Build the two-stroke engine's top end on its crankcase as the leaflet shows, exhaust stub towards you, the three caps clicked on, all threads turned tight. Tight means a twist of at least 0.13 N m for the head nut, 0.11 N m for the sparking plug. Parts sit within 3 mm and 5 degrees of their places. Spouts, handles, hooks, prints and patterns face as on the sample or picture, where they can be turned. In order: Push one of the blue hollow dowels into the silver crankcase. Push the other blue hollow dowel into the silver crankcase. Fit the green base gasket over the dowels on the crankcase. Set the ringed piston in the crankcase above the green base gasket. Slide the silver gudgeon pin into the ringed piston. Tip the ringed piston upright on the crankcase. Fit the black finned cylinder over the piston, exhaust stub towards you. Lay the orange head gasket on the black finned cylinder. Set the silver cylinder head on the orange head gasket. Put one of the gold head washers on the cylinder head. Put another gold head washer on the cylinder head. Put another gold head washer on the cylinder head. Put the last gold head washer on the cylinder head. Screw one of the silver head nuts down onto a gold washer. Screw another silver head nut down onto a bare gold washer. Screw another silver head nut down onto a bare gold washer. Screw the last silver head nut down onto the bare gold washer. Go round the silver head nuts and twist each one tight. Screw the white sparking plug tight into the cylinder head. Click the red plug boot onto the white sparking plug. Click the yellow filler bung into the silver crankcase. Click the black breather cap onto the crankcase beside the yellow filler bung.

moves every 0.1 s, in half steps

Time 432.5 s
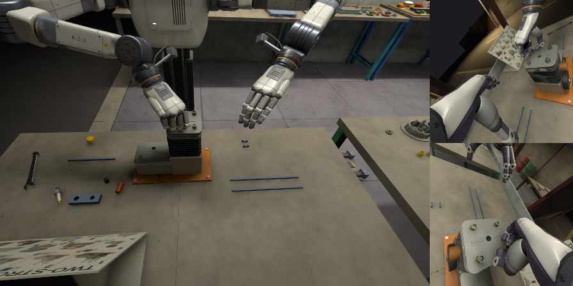C546 R476601362501600500576500435008t517530606i518563608m506543574r490540566l479539559e376542392 L534588364489598487564517575096t515519619i521388621m504388622r488387618l472389598e598533457

R469502494t499500500
R471500480
R483502468
R496502467
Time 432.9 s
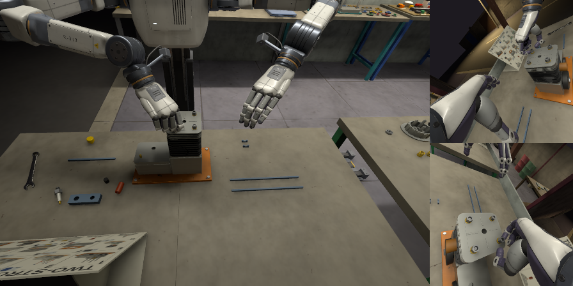C546 R471601359500600500576500435009t517531606i518565608m506543574r490540566l479539559e372541394 L534588364489598487564517575096t515519619i521388621m504388622r488387618l472389598e598533457

R516500479i500498499
R528500489
R531500506
R525500519
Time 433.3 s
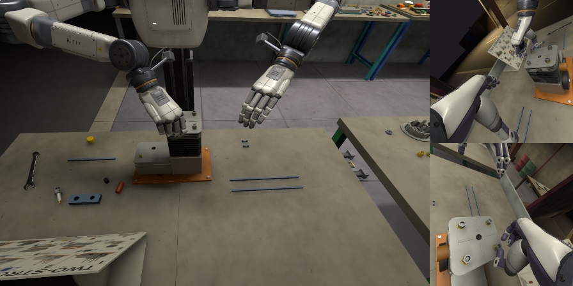C546 R475601356500600500576500435009t515529607i518563608m506543574r490540566l479539559e377542392 L534588364489598487564517575096t515519619i521388621m504388622r488387618l472389598e597533457

R515500531t503501500
R507500538t506501499
R495498529t506502499
R477498512t502501499e474494509
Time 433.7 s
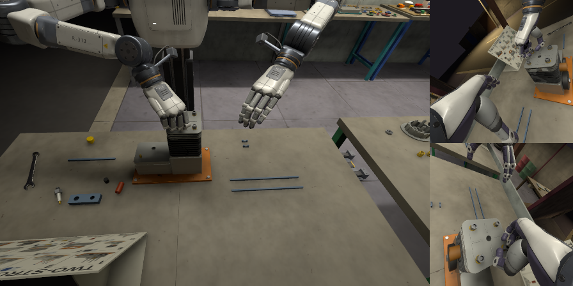C546 R476601362500600500576500435008t518530606i518563608m506543574r490540566l479539559e376542392 L534588364489598487564517575096t515519619i521388621m504388622r488387618l472389598e598533457

R467500494t499500500e476492510
R471500480e482494507
R480502466i500499500e493498503
R489504459i500496499e507498497
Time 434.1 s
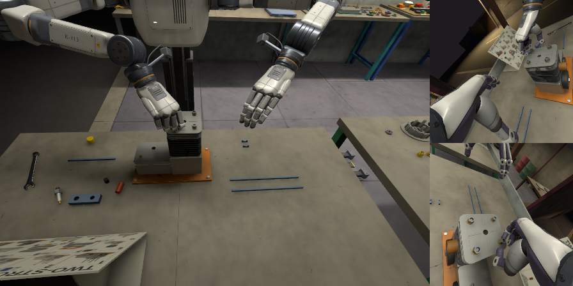C546 R472601360500600500576500435009t518530606i517566609m506543574r490540566l479539559e372541394 L534588364489598487564518575096t515519619i521388621m504388622r488387618l472389598e598533457

R513502474i500497499
R528500489
R533496506i500500499
R527500521i500501500
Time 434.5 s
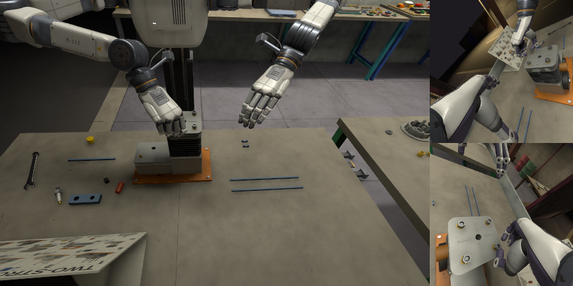C546 R475601356500600500576500435009t514529607i518563607m506543574r490540566l479539559e377541392 L534588364489598487564517575096t515519619i521388621m504388622r488387618l472389598e597533457

R517502532
R506502536t506502499
R493500529t507502499
R477500514t502501499i500499500
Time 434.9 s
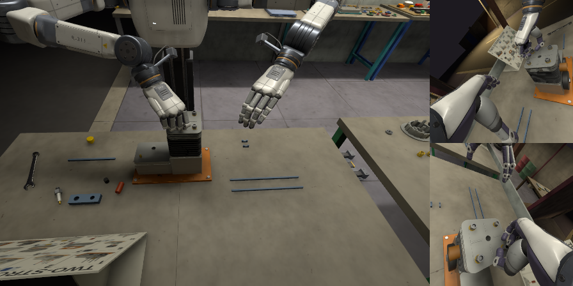C546 R476601362500600500576500435008t518531606i518564608m506543574r490540566l479539559e376542392 L534588364489598487564517575096t515519619i521388621m504388622r488387618l472389598e598533457

R469500494
R471502478t499500500
R480502466
R491504462
